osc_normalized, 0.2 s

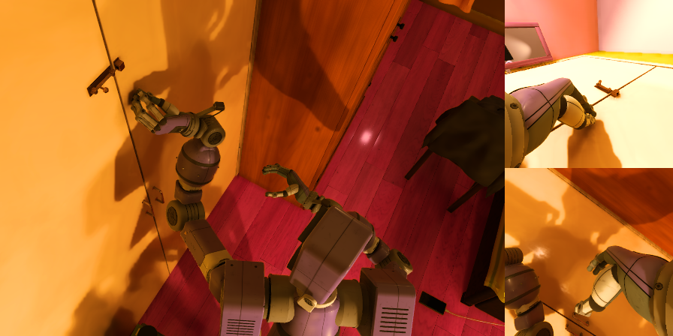R 452 114 1109, -13 99 6, 99 13 6, 71, tips 15 4 124, 21 90 125, 4 90 125, -13 90 122. L 444 467 1516, 40 76 52, 90 -23 -36, 0, tips 15 -42 124, 22 -51 126, 4 -50 125, -12 -49 121. Camera -201 250 2366, 48 -6 -87, 4 -100 9

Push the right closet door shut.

[0.000, 0.000, 0.000, 0.000, 0.000, 0.000, -0.48, 0.000, 0.000, 0.000, 0.000, 0.000, 0.000, 0.000, 0.000, 0.000, 0.000, 0.000, 0.000, -0.070, -0.140, -0.018, 0.000, 0.000, 0.000, 0.50, 0.000, 0.139, 0.018, 0.010, -0.144, 0.018, -0.004, -0.133, 0.014, -0.003, -0.111, 0.008]
